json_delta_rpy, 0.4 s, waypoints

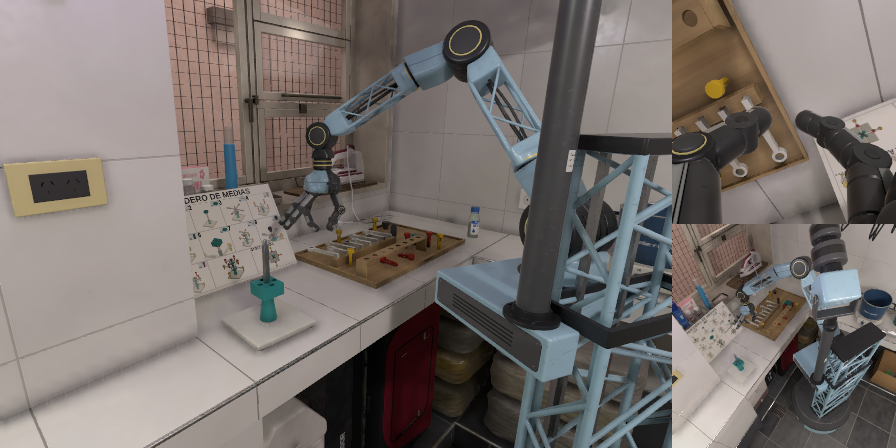R 631 347 163, -7 2 -100, 2 100 2, 22, tips 0 -24 176, 30 124 158, 0 21 178, -30 125 157. Base. Camera -502 727 503, 90 -34 -27, -35 -94 1

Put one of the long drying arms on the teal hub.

{"arm": {"position": {"x": 47.4, "y": -42.0, "z": -53.7}, "rotation": {"roll": 2.7, "pitch": -0.3, "yaw": 27.7}, "grip": 0.15, "thumb": {"thumb_x": 0.0, "thumb_y": -0.5, "thumb_z": 0.1}, "index": {"index_x": 0.0, "index_y": 2.3, "index_z": -2.0}, "middle": {"middle_x": 0.0, "middle_y": 0.7, "middle_z": 0.3}, "ring": {"ring_x": 0.0, "ring_y": 0.4, "ring_z": -0.3}}}
